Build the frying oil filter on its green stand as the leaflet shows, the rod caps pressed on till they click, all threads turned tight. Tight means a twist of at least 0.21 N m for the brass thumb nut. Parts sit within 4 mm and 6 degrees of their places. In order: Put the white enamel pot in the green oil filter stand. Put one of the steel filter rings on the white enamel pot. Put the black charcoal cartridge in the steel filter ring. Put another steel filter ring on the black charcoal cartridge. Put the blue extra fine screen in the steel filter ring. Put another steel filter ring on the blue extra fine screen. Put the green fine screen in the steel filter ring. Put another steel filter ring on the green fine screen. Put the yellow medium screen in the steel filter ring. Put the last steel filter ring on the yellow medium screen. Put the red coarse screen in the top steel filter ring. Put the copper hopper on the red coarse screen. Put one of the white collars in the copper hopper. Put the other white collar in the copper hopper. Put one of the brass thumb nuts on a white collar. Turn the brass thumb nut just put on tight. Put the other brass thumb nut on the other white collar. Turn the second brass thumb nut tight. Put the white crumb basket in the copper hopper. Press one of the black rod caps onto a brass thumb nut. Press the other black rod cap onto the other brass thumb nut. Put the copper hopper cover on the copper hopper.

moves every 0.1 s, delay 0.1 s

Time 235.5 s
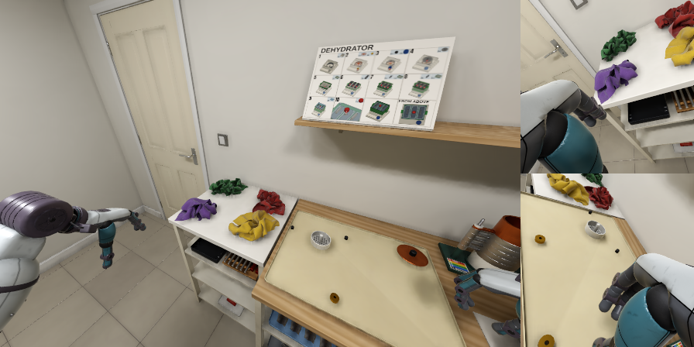C528 R641629306502600497461503592037t522530653i534588655m509587654e669534181 L392616350500600500494500400119t521514652i530370654m506370654e358624235

R487537489
R492529492
R496516496
hold
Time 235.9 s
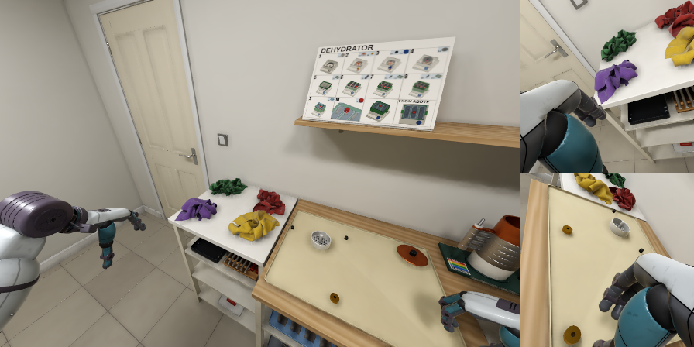C528 R636644302502600496453504588040t521528653i534588655m509588654e670539183 L392616350500600500494500400119t521514652i530370654m506370654e358624235

hold
hold
hold
R497510498500498501500
R494521497501496501500
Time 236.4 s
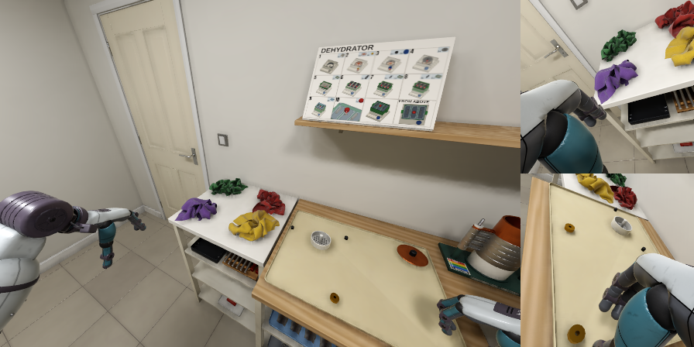C528 R636645301502600497453504588040t521528653i534588655m509588654e671540183 L392616351500600500494500400119t521514652i530370654m506370654e358624235

R491530495500495500500
R491530495500495500500
R492526496500496500500
R495520497
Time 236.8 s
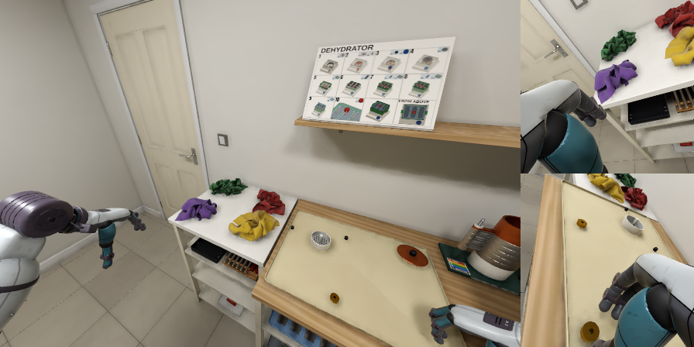C528 R633655300502600497448504585040t521528653i534588655m509588654e671545185 L392616350500600500494500400119t521514652i530370654m506370654e358624235

R497514498500499500500
R499512499
R500507500
hold
